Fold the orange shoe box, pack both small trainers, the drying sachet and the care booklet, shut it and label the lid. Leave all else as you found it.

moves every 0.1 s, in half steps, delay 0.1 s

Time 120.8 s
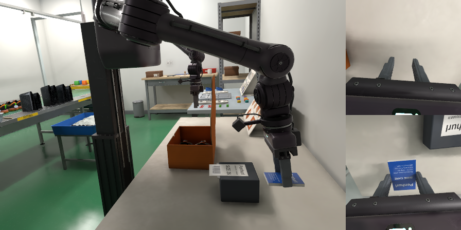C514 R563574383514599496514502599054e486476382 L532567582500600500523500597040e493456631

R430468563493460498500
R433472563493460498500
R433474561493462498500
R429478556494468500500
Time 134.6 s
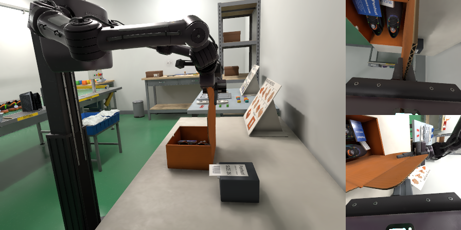C514 R533523474526550582514413548000e439485408 L544548504482561423597500477004e491477592

R433560515501532501500 L503498503500496500500
R448586512500534503500
R476598503500534503500
R506590497500532503500
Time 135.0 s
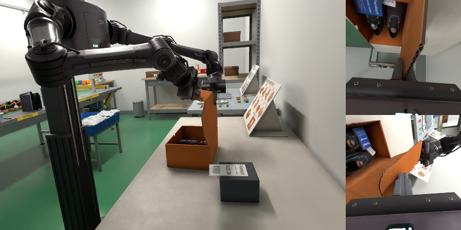C514 R524536476547549574525413542000e419498404 L544548504483561423597499477004e491478592

R514578495498526504500
hold
R491524502497496508500
R484474504498480507500
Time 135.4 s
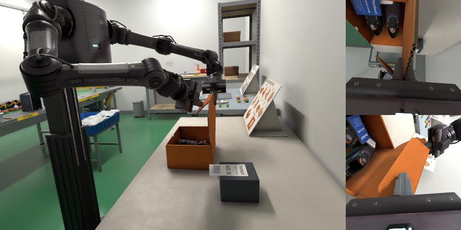C514 R526543475554548569529412539000e417502405 L544548504483561423597499477003e491478591

R480438499498470504500
R487428477499472501500
R490444450499480501500
R488468422499490501500e505458479
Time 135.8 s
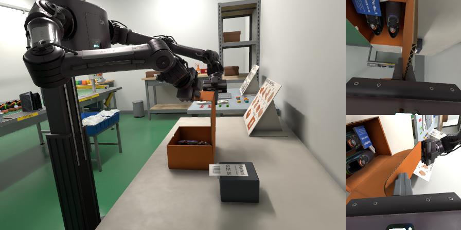C514 R524531472541550577523413544000e421496403 L545548504483561423598500478003e491478592

R486486407499494499540
R489498413496492490500
R493506430494486481500
R499514452487478471500
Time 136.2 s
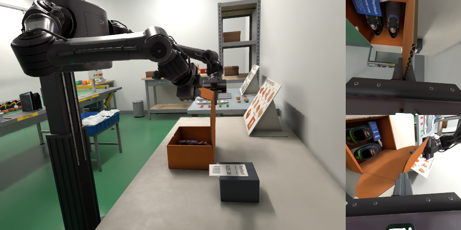C514 R522529451538549579513413548000e419487397 L545548504483561423598500479003e491478592

R504518469483474461500
R504520478482470457500
R502520479481468455500
R502520479481468455500
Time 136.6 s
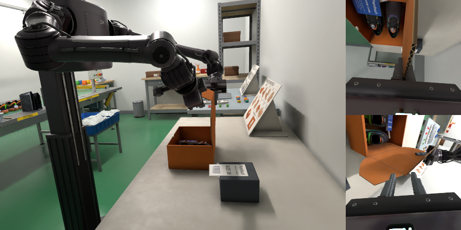C514 R523534445535548581474422557040e423485398 L545548504483561423598500478003e491478592

R504522478481470455500
R504520478481470455500
R502520479481468455500
R504520478481468455500
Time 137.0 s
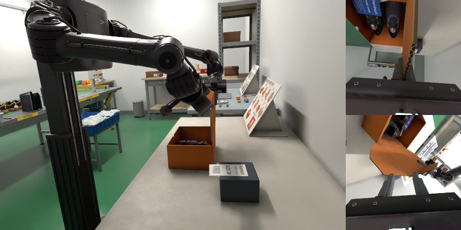C514 R524539439532547582437445556040e429481400 L545548504483561423598500478003e491478592

R505522479480470454500
R504520478480470454500
R501520477481468455500
R502520479481468455500
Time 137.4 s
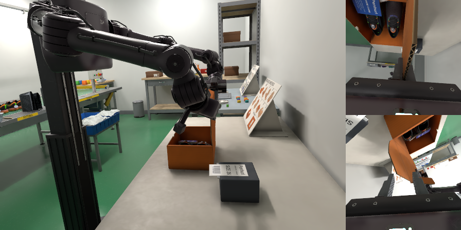C514 R526544434529548583412479543040e437477403 L545548504483561423598500478003e491478592

R502520482482472460500
R499510490490484477500
R497500500496496493500
R497498503
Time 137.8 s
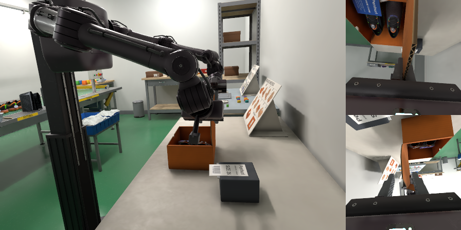C514 R527547431527550582405500531040e440475405 L545548504483561423598500478003e491478592

hold
hold
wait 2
R494496505
R495496507 L496498504
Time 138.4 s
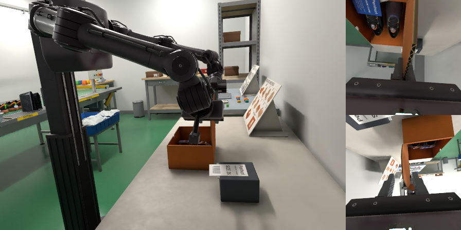C514 R527547431527550582405500531040e440475405 L545548504483561423598500478003e491478592

hold
R496498504
hold
L497498503500500500521
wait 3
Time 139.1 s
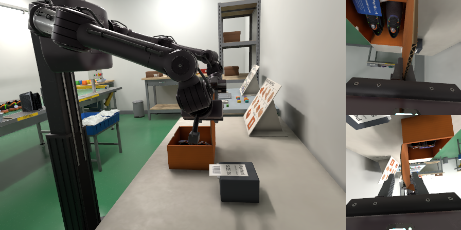C514 R527547431527550582405500532040e440475405 L545548505483561423598500479003e490478592

hold
hold
hold
R499502511 L501502518497498500500
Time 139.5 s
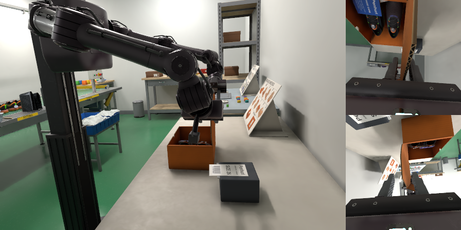C514 R527547431527550582405500532040e440475405 L545548505483561423598500479024e490478592

R503510524 L506508548493494501500
R506516533 L512512570489490502500
R505516536 L513512574487490504500
R507516534 L513514574489492502500
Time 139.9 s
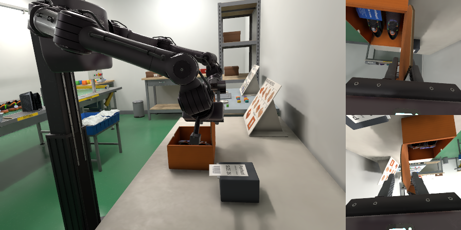C514 R528550436527550582405500531040e441478407 L547551515487557419599500484024e487480599

R506516533 L514512571489492502500
R502512523 L508508550490494501500
R499504511 L500502521
L496498504500498500500
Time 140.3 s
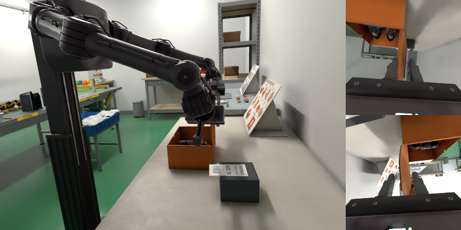C514 R530553442527550582405500531040e442480408 L550553528490550414599500488024e485481602

R496498498500500500460 L496498498500498500476
L496498498500500500500
hold
hold
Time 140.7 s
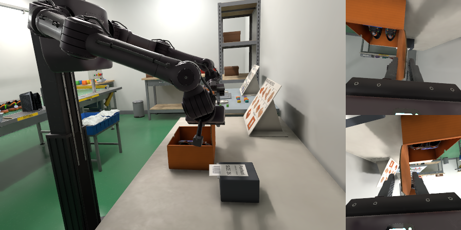C514 R530553441527550582405500531030e443480409 L550553528490550414599500489024e485481602

hold
hold
hold
hold
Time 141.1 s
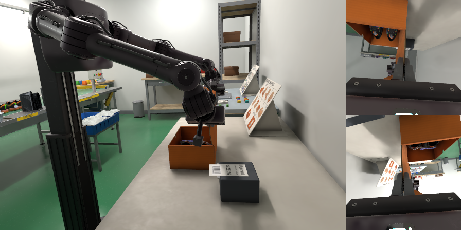C514 R530553441527550582405500531002e443480409 L550553528490550414599500489002e485482602

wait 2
R494498500
hold
R496498498
hold
L496498501
R496498498501502499504 L496498501500500500504
R487500504506512497500e466514477 L486500499496488501500
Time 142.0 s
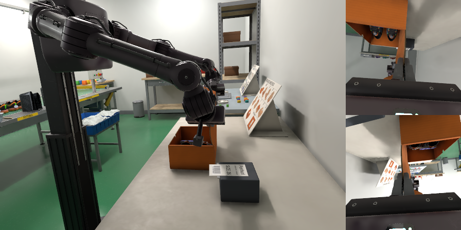C514 R530553441527550582405500531002e443480409 L550553528490550414599500489002e485482602

R477500510513528494500e410540452 L472502499487472501500
R467500514519542491500e376560450 L460500498480460499500
R468500515519548491500 L459500494477454499500
R475500517516550491500 L465500491480452499500e415538558
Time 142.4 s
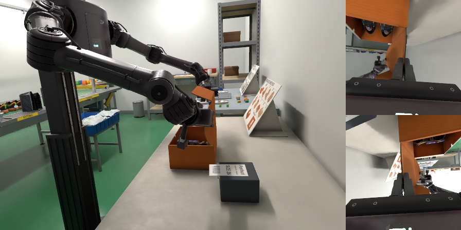C514 R526553443547542578414501552003e425487400 L545553528511543410599498511003e473489616

R481500517513550491500 L469500487483452499500e427526542
R484500518512550492500 L471500486485452498500e438524527
R485500522510550493500 L474500483487452498500
R485500525507552496500 L473500482492452500500
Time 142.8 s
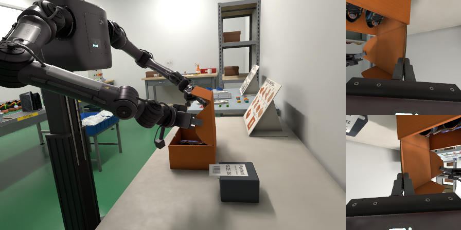C514 R521553447578532553444502583003e399495397 L539553526550533420585498552003e453495628

R486500526504552496500 L473500479494450500500
R489500526503552497500 L474500478494450500500
R490500528503550497500 L476500476496452498500
R490500528503550497500 L477500475496452498500
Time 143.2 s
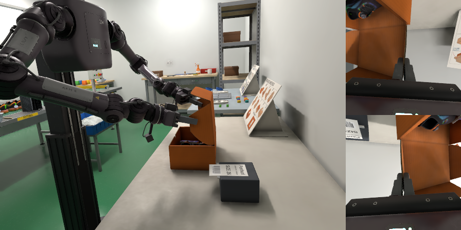C514 R518553453593530518480502598003e393504403 L534553522577531444559498581003e445506624

R492502529503550497500 L477502475494450497500
R492504529504550496500 L477504475494450497500
R492506529504550496500e525580607 L477506475494450497500e473576384
R482516527505544493500e523564603 L471518480492458497500
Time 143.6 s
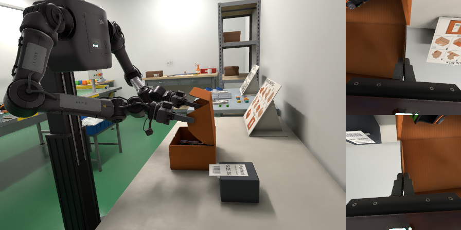C514 R517554459595527482518500598003e394522423 L530554517594527477524500597003e438524603

R466534522502528487500 L459536491492474491500
R451556515498508483500 L449558506494494484500
R446574503490488480504 L447576519498514477500
R455570498485482484500 L458572522504520480500
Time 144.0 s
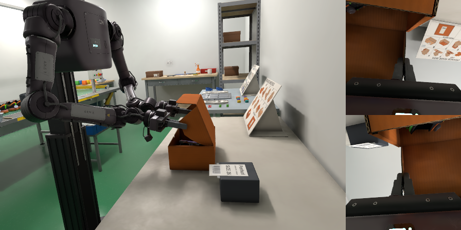C514 R508564462596513476525498597003e392526432 L521564518598512482518501598003e431528595

R475540499490490495500 L477544513503512494500
R493514501497498503500
R500504500
hold
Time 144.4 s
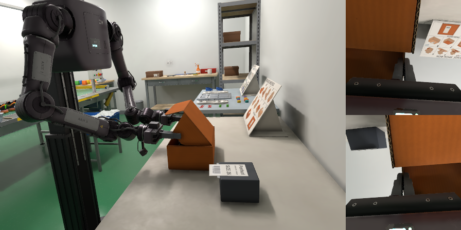C514 R505569462598509480520501598003e391526432 L518569519597508478522499597003e430528596

hold
hold
L499500501500500500500
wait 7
R500502500500500503490 L499500501500500500520
hold
hold
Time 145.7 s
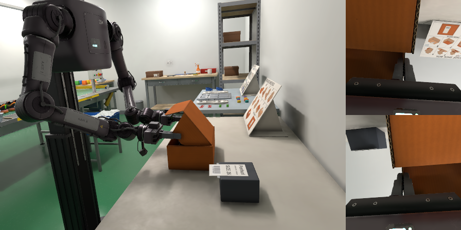C514 R505569462598509480520501598003e391526431 L518569519597508478522499597003e430528596

hold
hold
hold
L491498502
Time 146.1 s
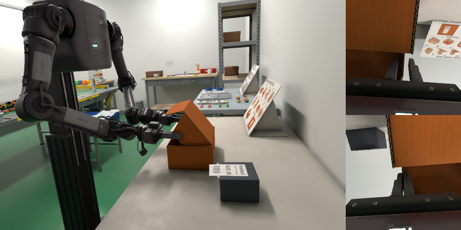C514 R505569462598509480520501598002e391526431 L518569520597509478522499597023e430528596

L453500511499500501500
L416502520500502503500
L422494533498500510500
L453484540495500518500
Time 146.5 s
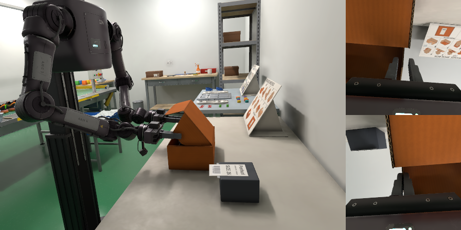C514 R505569462598509481519501598002e391526431 L505569524597512477523500597023e424526603

L484478545492500527500
L502474547490500534500e519450577
L511472544490502536500
L517472536490502536478
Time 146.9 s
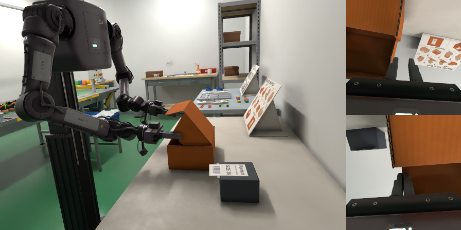C514 R505569462598509481519501598002e391526431 L503564532592530476522511597023e425519615

L531472513488504535500
L546472491490508534500
L552474477491510532500
L552476471490510531500e561456520
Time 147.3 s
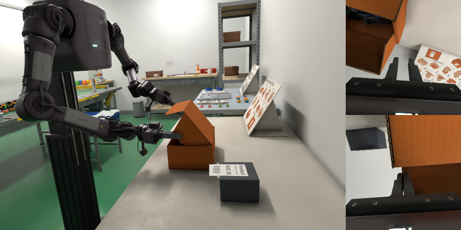C514 R505569462598509480520501598002e391526431 L513558533578553468522526594007e436504628

L551478473492510529500
L551478473492510529500
L551478473492510529500
L555476469490510531500
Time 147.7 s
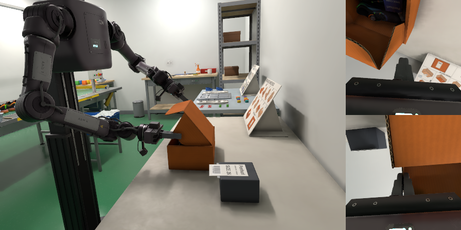C514 R505569462598509480520501598002e390526431 L525553527563566459521536591000e446501627

L554476464490510534500
L535480449492510529500
L512488435495508521500e554520435
L485500421497504511500e537522439
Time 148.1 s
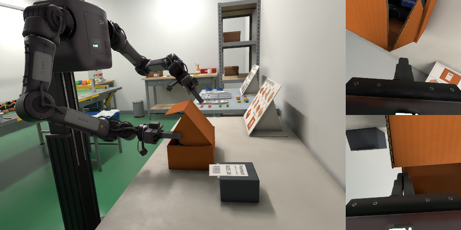C514 R505569462598509480520501598002e390526431 L534549517546574451518546587000e459506614

L470508422
L464514452501502501500
R499502501499502501520 L471512483501502501500
L482508498
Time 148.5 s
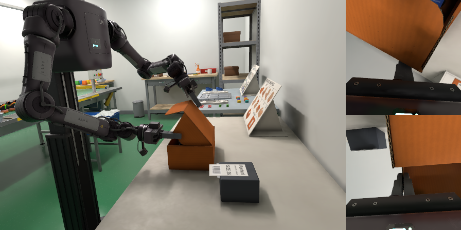C514 R505569462598509480519501598002e390526431 L528551506544575450518547587000e461510608

hold
hold
R499500499500500503500
hold
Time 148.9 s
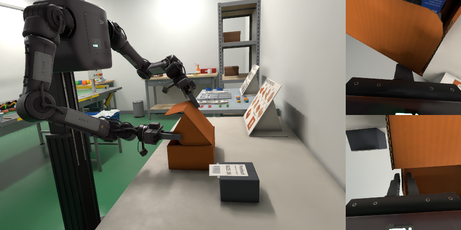C514 R505569462598509480520501598022e390526432 L527551506544575450518547586000e460511608

R489498502
R451498509
R414496516503500500500
R402490527508500503500
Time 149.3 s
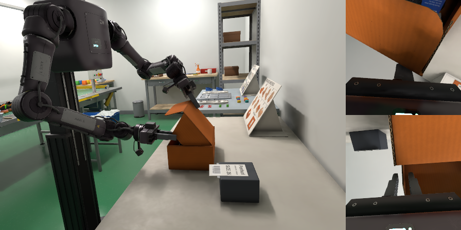C514 R498569463597510480520501598022e388526431 L527552506544575450518547586000e460511608

R411482535514500506478e454486488 L494500500
R433470545519500512500e467486487 L493504501501500501500
R461456552523500519500 L490508501500502503500
R487446560523498525500 L487510504501502504500
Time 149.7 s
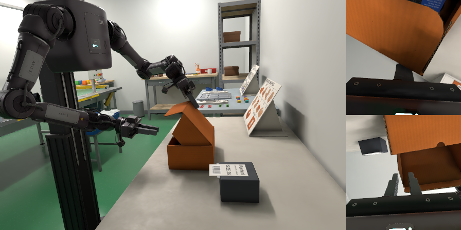C514 R480563473596523483520489597008e376522428 L526552506543575450518547586000e460511608

R507442564523494525500 L483512505501502504500
R527448565522494524500 L483512505501502504500
R542460567520494522500 L484510504501502504500
R559474568522494521500e552530545 L487510504501502504500
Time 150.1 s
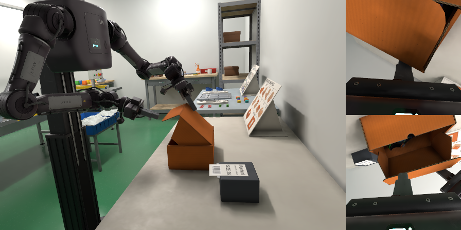C514 R486552487590543492520477595000e379525434 L523555507540577450518547587000e459511609

R562486560520494517500e559526541 L489508502500502503500
R538494533512496510500
R509498510 L496502501
R497496500501500499500
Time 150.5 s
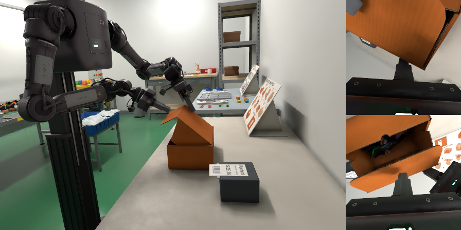C514 R495551496586551499519470593000e386529439 L522556507538577449518547586000e458511609

R496498498
hold
hold
hold
R500500497
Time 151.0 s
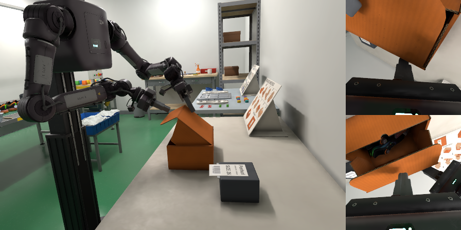C514 R494550496586550499519469593000e386529439 L522556507538578450518547586000e458511609

hold
R500500500
hold
hold
R499506499 L497500500
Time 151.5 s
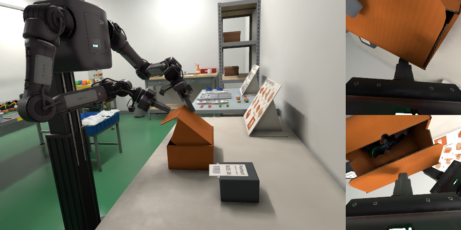C514 R495551495586550499519469593000e386529439 L522556507538578450518547586000e458511609

R502540496500498500500 L490502501501498501500
R507574493500496500500 L483508502501498504500
R517584492500496500500 L480516502501500504500
R524576491 L480518502501502507500
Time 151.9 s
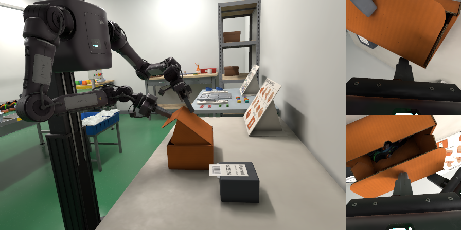C514 R497562495586550500518469593000e386528437 L520558507537579451516547587000e457512609

R514556495 L479524503502504509500
R499536499 L479530503502506509500
R484520501e499498496 L477534505501506510500
R470508497 L479532503501506510500
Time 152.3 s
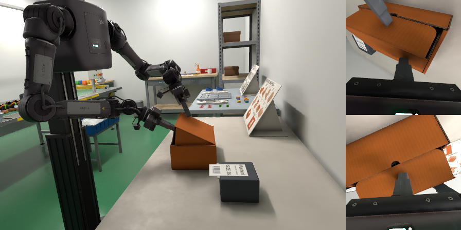C514 R499573494586550501517469594000e387528438 L516563508531581450516547587000e456512609

R451490488 L483530502502504509500
R435476473496500501500 L486526502502504509500
R437478449490500501500 L489528502502504509500
R448486434486500502500 L490530501502504509500
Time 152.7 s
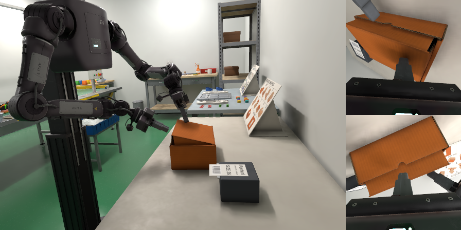C514 R488570490586551500517471594000e379524430 L513570508523583450516547587000e456513608

R466492442489500502500 L493528501503504506500
R481494461493500501500 L494524500501504504500
R490498480 L496520501501502504500
R495498494497502500500 L496516501
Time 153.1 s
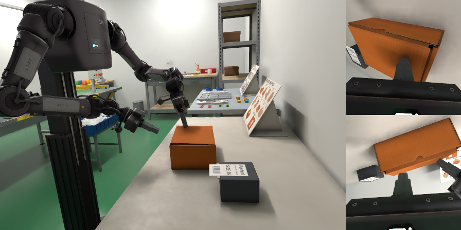C514 R481569478585552496517479596000e375519423 L512576509518585450516547587000e457514606

L496510501
hold
R499500501
hold
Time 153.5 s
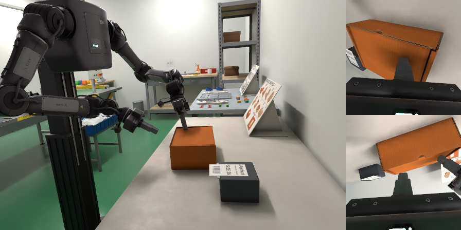C514 R481569478585552495518479596000e375519424 L512578509518585451516547587000e456514606

R499500499500498500530 L499494501
R502498493496496501500 L500468500501498499500
R506498483490496501500e513494485 L503444500e518486502
R513498469482490501500 L503454503504506496500
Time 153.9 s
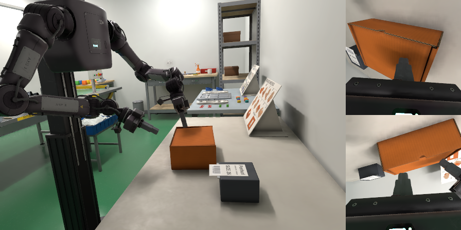C514 R482569476585552495516483597003e376519422 L512571509519585451515546587000e458513606

R519500458473484503500 L503478506507516493500
R524500452469484504500 L503490506507522493500
R522498450469484504500 L503490506506524492500
R521498451469482504500 L501490507506524492500
